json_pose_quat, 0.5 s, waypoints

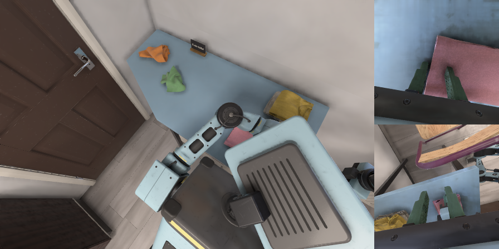R 444 -268 993, 0 18 -98, -100 9 1, 31. L 443 -93 836, 1 11 -99, 0 99 11, 32. Base. Camera 109 86 1746, 25 30 -92, 58 -81 -10
{"right": {"position": [0.444, -0.268, 0.993], "rotation": [0.061, -0.672, 0.735, 0.065], "gripper": 0.031}, "left": {"position": [0.443, -0.093, 0.836], "rotation": [0.003, 0.000, 0.999, 0.053], "gripper": 0.032}, "base": [0.000, 0.000, 0.000]}

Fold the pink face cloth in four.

{"left": {"position": [0.443, -0.092, 0.833], "rotation": [0.004, 0.000, 0.998, 0.055], "gripper": 0.025}}
